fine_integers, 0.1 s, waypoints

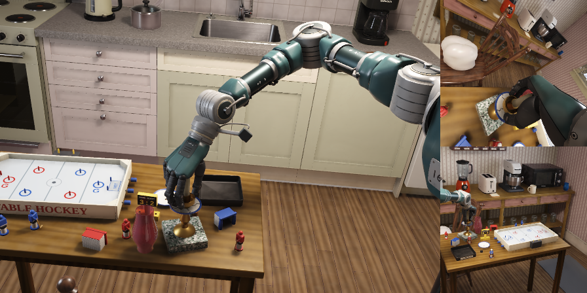R 481 -346 126, 1 0 -100, 85 53 1, 40, tips 15 17 125, 24 72 126, 6 73 126, -10 41 66, -21 39 59. Camera 743 473 770, -33 -80 -50, -94 34 7
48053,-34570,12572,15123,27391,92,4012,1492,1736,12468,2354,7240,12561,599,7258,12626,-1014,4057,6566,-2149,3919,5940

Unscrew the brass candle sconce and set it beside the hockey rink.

48034,-34591,12564,15125,27393,88,3612,1458,1722,12459,2354,6801,12560,598,7218,12497,-1015,4050,6478,-2104,3927,5930
